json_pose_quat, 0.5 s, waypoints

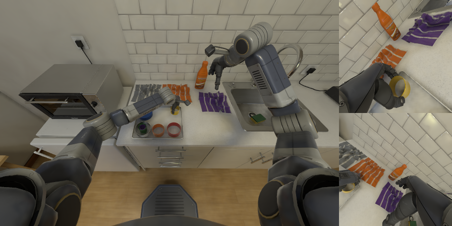R 577 -216 1210, 0 0 -100, 100 0 0, 96, tips 15 -12 123, 21 106 124, 4 106 125, -13 107 122, -28 104 102. L 609 -40 960, 0 0 -100, -94 35 0, 55, tips 15 -10 124, 24 -79 126, 6 -80 125, -10 -41 58, -21 -40 53. Base. Head 0 52. Camera 111 -1 1540, 62 0 -79, 0 -100 0
{"right": {"position": [0.577, -0.216, 1.210], "rotation": [0.001, -0.707, -0.707, 0.001], "gripper": 0.096, "thumb": [0.015, -0.012, 0.123], "index": [0.021, 0.106, 0.124], "middle": [0.004, 0.106, 0.125], "ring": [-0.013, 0.107, 0.122], "little": [-0.028, 0.104, 0.102]}, "left": {"position": [0.609, -0.040, 0.960], "rotation": [0.000, -0.572, 0.821, 0.001], "gripper": 0.055, "thumb": [0.015, -0.010, 0.124], "index": [0.024, -0.079, 0.126], "middle": [0.006, -0.080, 0.125], "ring": [-0.010, -0.041, 0.058], "little": [-0.021, -0.040, 0.053]}, "base": [0.000, 0.000, 0.000], "head": [-0.001, 0.900]}

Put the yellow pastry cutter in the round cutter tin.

{"right": {"rotation": [0.000, -0.707, -0.707, 0.000]}, "left": {"position": [0.597, -0.024, 1.007], "gripper": 0.040, "thumb": [0.016, -0.019, 0.125], "index": [0.023, -0.075, 0.125], "middle": [0.006, -0.074, 0.124], "ring": [-0.011, -0.042, 0.057], "little": [-0.021, -0.041, 0.051]}}
